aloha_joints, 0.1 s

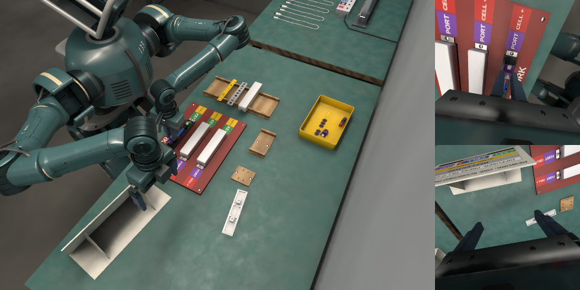R joints 116 51 -95 94 -72 104 -136, 460 -269 994, 0 0 -100, 0 100 0, 110. L joints 105 9 -102 120 -81 75 24, 273 -23 825, 0 1 -100, -100 -8 0, 14. Torso joints 258. Base. Camera 810 -506 1682, -35 50 -79, 83 56 -1
[1.831, 0.153, -1.772, 2.101, -1.419, 1.308, 0.415, 0.13, 2.029, 0.892, -1.663, 1.643, -1.262, 1.813, -2.366, 1.00, 0.258, 0.000, 0.000, 0.000]

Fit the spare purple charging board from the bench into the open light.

[1.815, 0.132, -1.787, 2.092, -1.442, 1.294, 0.428, 0.08, 2.029, 0.893, -1.663, 1.643, -1.261, 1.813, -2.367, 1.00, 0.258, 0.000, 0.000, 0.000]
